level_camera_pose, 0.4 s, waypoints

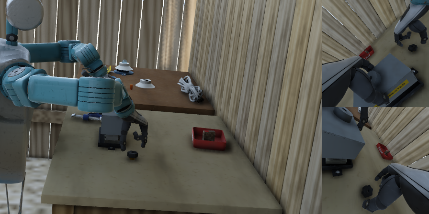R -27 583 1684, 1 100 0, 77 0 64, 43, tips 15 7 124, 15 87 125, 6 43 74. L -114 525 1863, 2 100 0, -100 2 -8, 75, tips 15 -2 125, 21 -92 126, 4 -92 125. Camera 1511, 3 25 97, 99 -11 0
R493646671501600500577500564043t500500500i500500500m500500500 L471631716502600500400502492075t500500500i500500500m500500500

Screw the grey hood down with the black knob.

Rm500500499 L471634715500600499400500491060t502466497i499522499m501512499
